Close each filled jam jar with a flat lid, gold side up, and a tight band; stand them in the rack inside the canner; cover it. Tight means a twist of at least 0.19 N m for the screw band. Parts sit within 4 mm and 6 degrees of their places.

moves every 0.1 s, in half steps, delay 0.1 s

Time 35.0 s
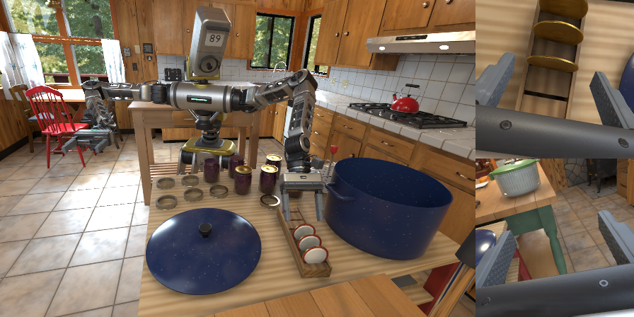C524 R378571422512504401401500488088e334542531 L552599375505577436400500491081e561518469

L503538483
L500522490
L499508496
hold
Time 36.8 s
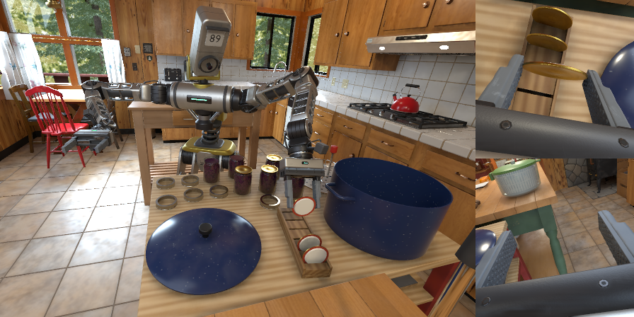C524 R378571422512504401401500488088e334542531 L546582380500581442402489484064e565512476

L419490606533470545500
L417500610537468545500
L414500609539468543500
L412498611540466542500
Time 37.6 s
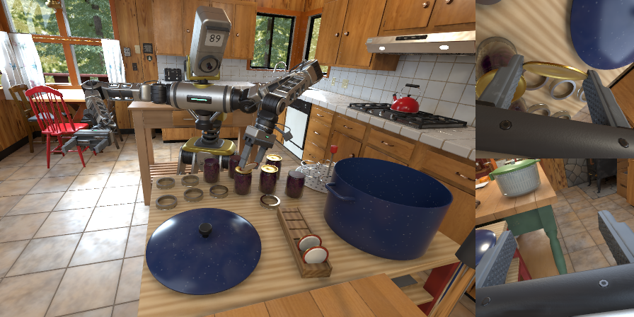C524 R378571422512504401401500488088e334543531 L509580427465592485441466427064e572507489

L415504611550466528500
L415502611550466525500
L420502605551468522500
L437502583543476518500
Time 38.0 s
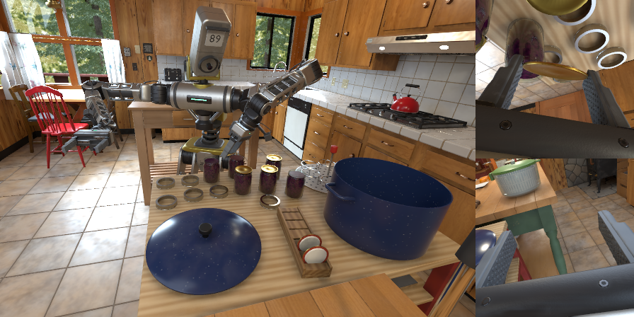C524 R378571422512504401401500488088e334543532 L491580451449586507467488406064e572506489

L457502556531484512500
R500500500 L477502529516490505500
hold
hold
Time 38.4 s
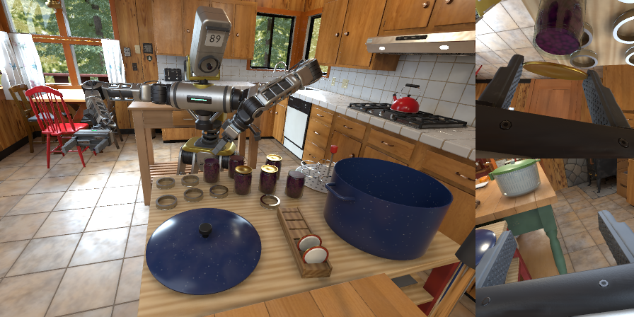C524 R378571422512504401401500488088e334543532 L485580459443581515475500403064e571506488

hold
L499520498503500515500
L499538498507500530500
L500542500509500533500
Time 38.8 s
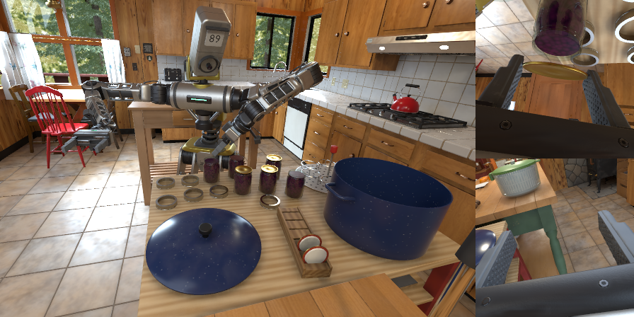C524 R378571422512504401401500488088e334543532 L485584458435574517474500403064e575514487

L496536501507500527500
L485528503503500515500
L477518506
L473508507
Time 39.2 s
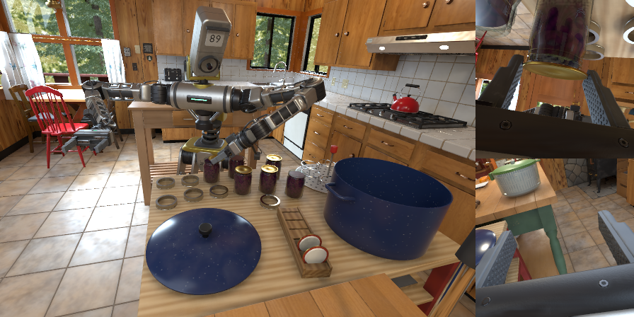C524 R378571422512504401401500488088e334543532 L482591459426564520474500403064e577522484

L474504509
L484506505
L496506501
L502504499
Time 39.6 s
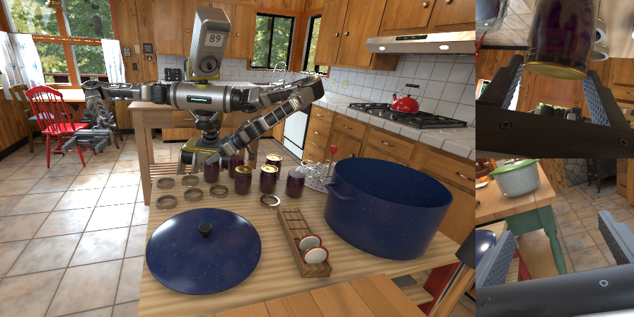C524 R378571422512504401401500488088e334543532 L479592460426564520474500403064e574521481

hold
hold
L500502500500500500517
hold
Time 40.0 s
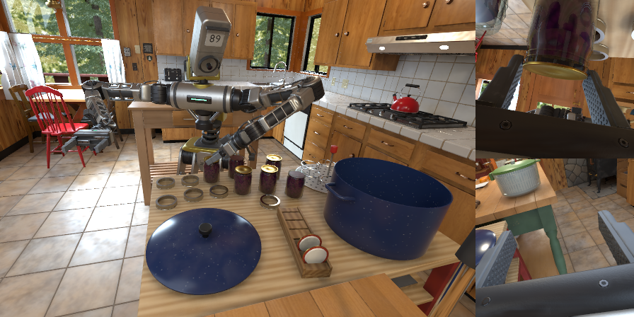C524 R378571422512504401401500488088e334543532 L479592460426564520474500403078e574522481

L500502500
hold
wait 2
L500480500
L500462500e510490517
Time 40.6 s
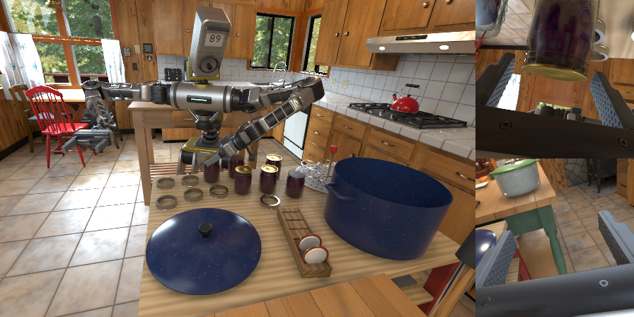C524 R378571422512504401401500488088e334543532 L479592460426564520474500403081e574521482

L500456500
L500460500
L500474500
hold
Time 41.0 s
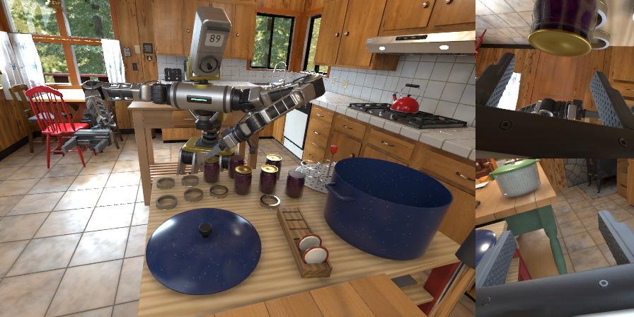C524 R378571422512504401401500488088e334543532 L479583460426564519474499403081e576519485

hold
hold
B499500495
B499500481
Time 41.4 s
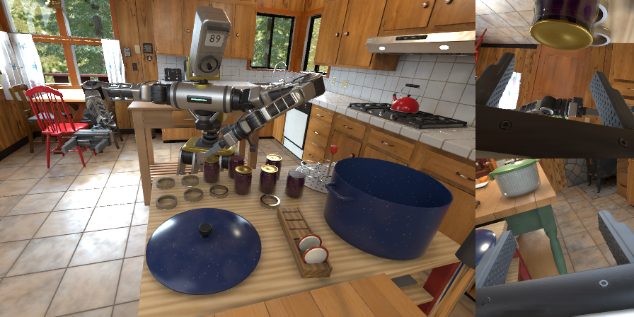C524 R378571422512504401401500488088e334543532 L479582460426564520474500404081e576519484

R498500501 L498500501 B500500463
B501500451
R497500500 B500500450
B500500459
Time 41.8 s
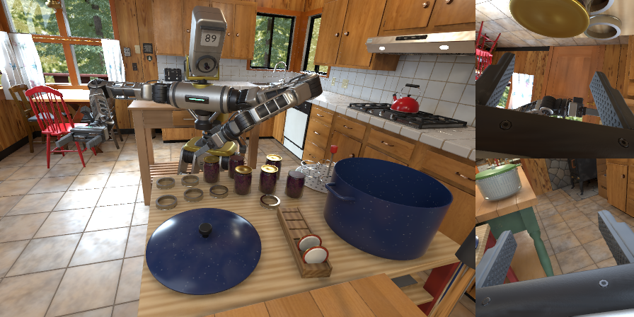C524 R362571434499504400400500501088e333543550 L467582459429564529461500408081e567519470

B500500477
R502500499
R503500498 L502500499
hold
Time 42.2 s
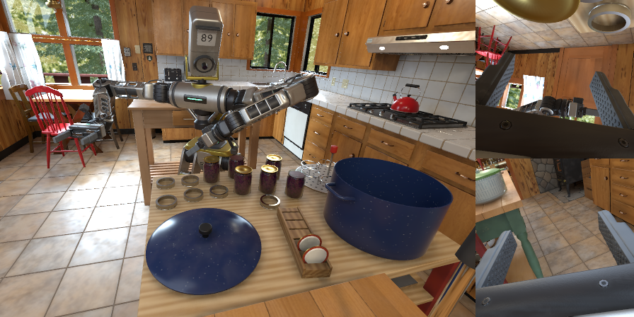C524 R358571439495504400400500505088e333543555 L464582459431564532458500409081e563519466

hold
L503500498497500500500
L519498482490502497500
L536496461480506492500
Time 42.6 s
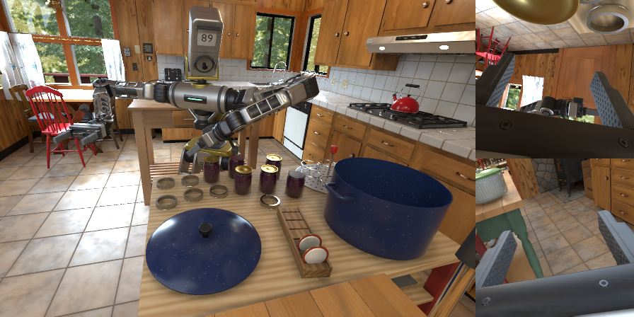C524 R358571439495504400400500505088e333543555 L466582457431566531457497410081e564518468

L561494434463510487500
L584494412450514482500
L596494404446516477500e529504536
L598494400447518474500
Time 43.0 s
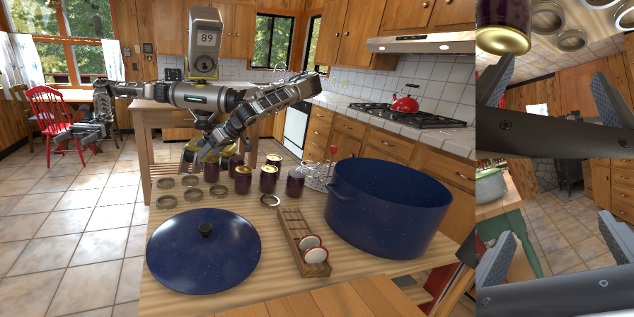C524 R358571439495504400400500505088e333543555 L482581440442581512447474419081e570518475

L597496398448520473500
L598496397447520472500
L599500398449520468500
L599502398451520466500e507506507
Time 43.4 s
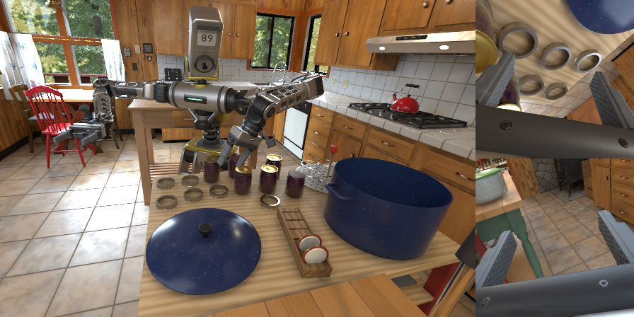C524 R358571439495504400400500505088e333543555 L503580418460591486429460442081e573519479

L599502398451520464500e505508504
L601502397453522462500e503506500
L601502397456522460500e496500495
L599502398458520459500e494498492
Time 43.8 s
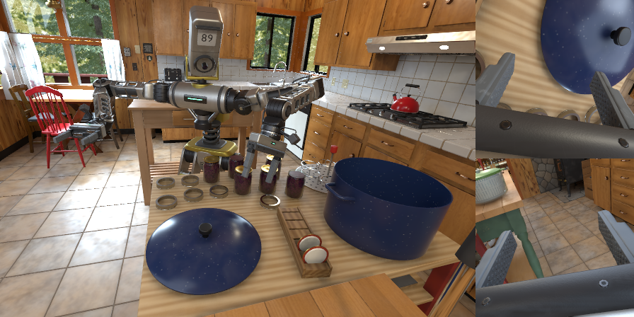C524 R358571439495504400400500505088e333542555 L525580396481589460412466468081e574520479

L598500397457518457500e491498487
L598504400458518456500e489500481
L589524408464516457500
L577546422470514462500
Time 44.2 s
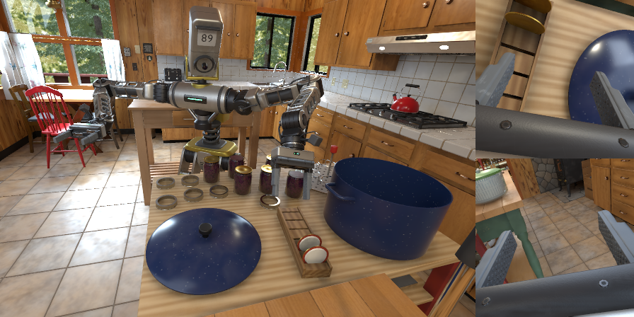C524 R358571439495504400400500505088e333542555 L546582375500577436401490487081e571520475

L546556452482508476500
L518552480490504490500
L504530495
L502512499
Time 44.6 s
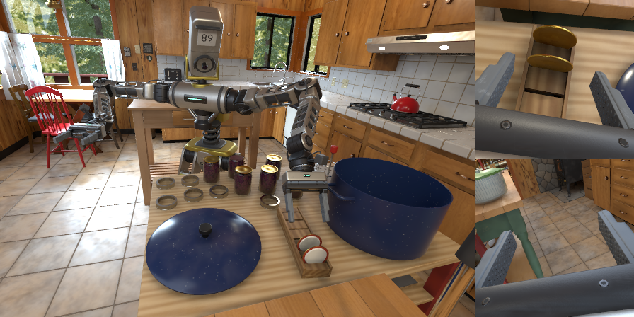C524 R358571439495504400400500505088e333542555 L552592368506571429400500492081e568523470

L500502500500500500500
hold
L499504498
L500518490
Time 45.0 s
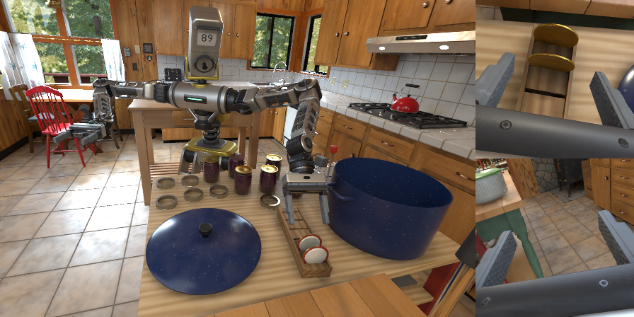C524 R358571439495504400400500505088e333542555 L552593368506571429400500492081e568523469

L502536482
L502548476
L502550476
L500536483
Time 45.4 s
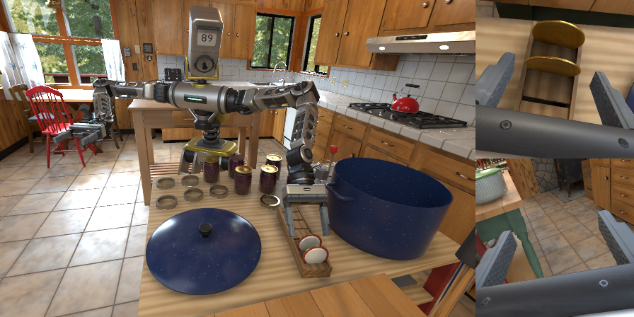C524 R358571439495504400400500505088e333542555 L553602363506571430400500491081e563526462

L500520490
L501508494
hold
hold
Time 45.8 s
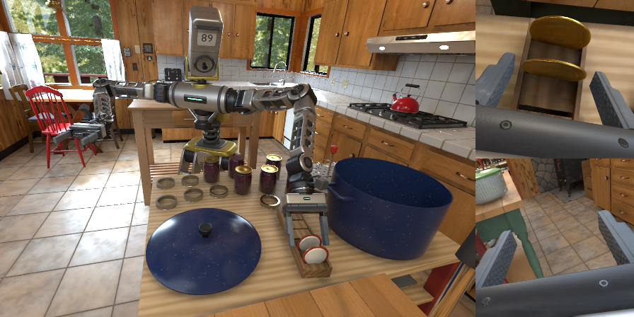C524 R358571439495504400400500505088e333542555 L553605362506571430400500492081e561527460

L501498502500500500477
hold
L500500500
hold
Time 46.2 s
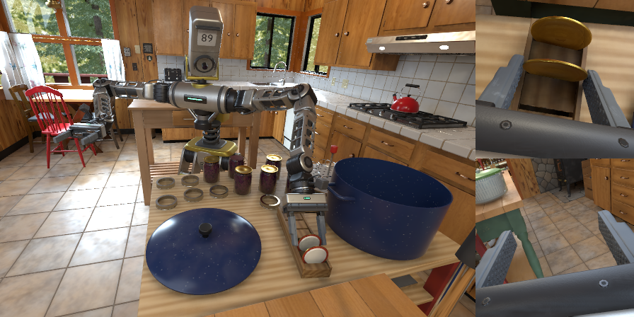C524 R358571439495504400400500505088e333542555 L553605362506571429400500492064e561527461

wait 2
L500478500
L500452500
L498422501
L497406510504498502500
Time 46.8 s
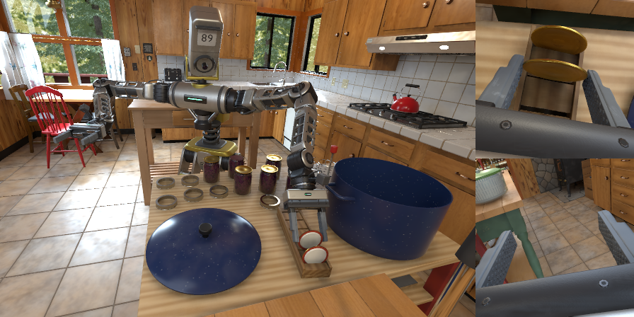C524 R358571439495504400400500505088e333542555 L553598362506571429400500492064e563523464

L481422548518494512500
L459450594532490524500
L448476619541486529500
L444492627544484530500
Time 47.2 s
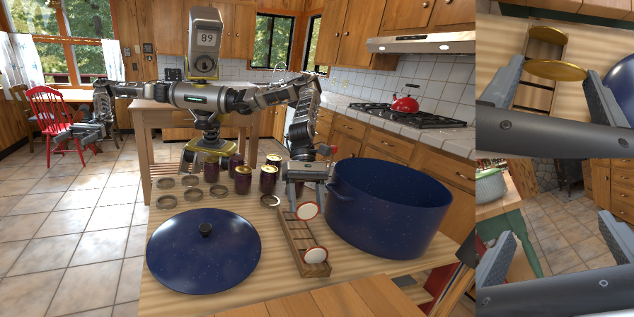C524 R358571439495504400400500505088e333542555 L547583376500581441402489485064e571519475

L443500630547484530500
L445498631548484529500e530526538
L446496633550482525500
L444496634551480522500
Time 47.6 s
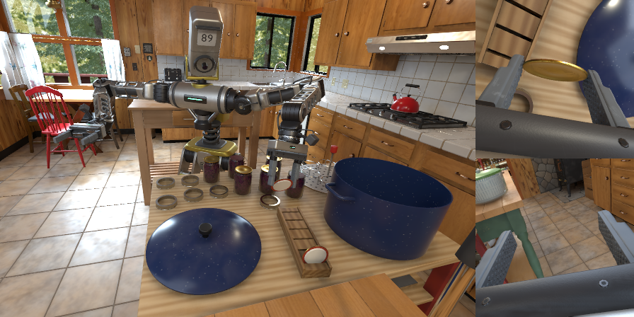C524 R358571439495504400400500505088e333543555 L535582404486595471408476468064e577524484

L444496634552480521500
L446496633552482521500
L446498633553482518500
L446500633553482516500
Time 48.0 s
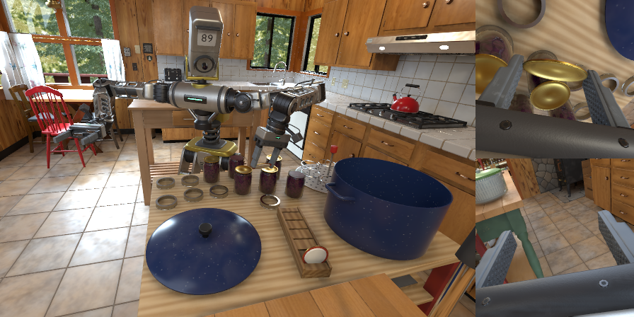C524 R358571439495504400400500505088e333543555 L523581433472596504418478447064e580525490

L447500632555482515500
L450498625553482511500
L459498601543486508500
L473500569529490506500
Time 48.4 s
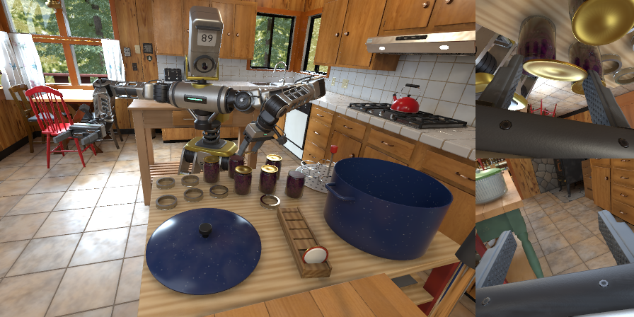C524 R358571439495504400400500505088e333543555 L511580462460584537428496431064e580520494

L486500535517494503500
hold
hold
hold
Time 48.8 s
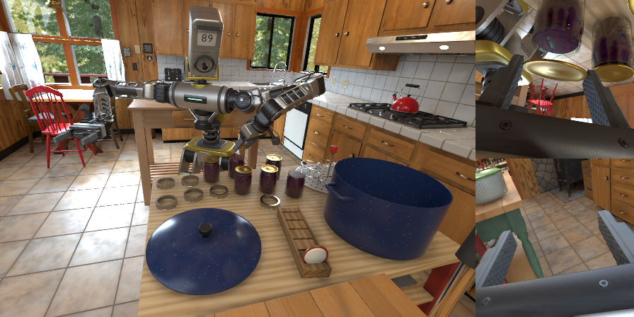C524 R358571439495504400400500505088e333543555 L509580466458581542429500429064e580520495

L502520499506500508500
L502540499512500513500
L500544500515500514500
L495538504511500512500
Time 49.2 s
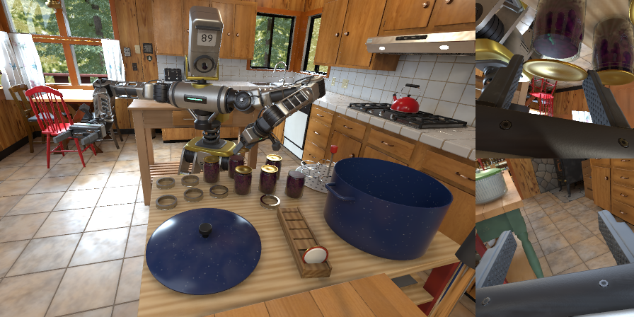C524 R358571439495504400400500505088e333543555 L509585466453575547429500429064e581525492

L488526511507500507500
L483516517
L481510521500500500500
L483506517
